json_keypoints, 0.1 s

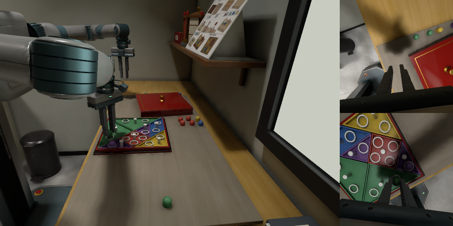R 450 -97 861, 0 0 -100, -64 -77 0, 24. L 468 404 969, 0 0 -100, 98 -17 0, 22. Base. Camera 597 -801 1247, 12 91 -40, 99 -12 4
{"right": {"points": [450.1, -97.8, 980.6, 463.6, -80.7, 860.6, 435.7, -114.2, 860.6]}, "left": {"points": [467.8, 403.4, 1089.4, 488.8, 400.2, 969.5, 447.4, 407.5, 969.4]}, "base": [0.0, 0.0, 0.000]}

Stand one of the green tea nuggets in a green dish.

{"right": {"points": [450.5, -99.2, 980.3, 463.4, -82.7, 860.3, 436.7, -114.7, 860.2]}, "left": {"points": [467.8, 403.4, 1089.3, 488.9, 400.3, 969.4, 447.4, 407.7, 969.3]}}
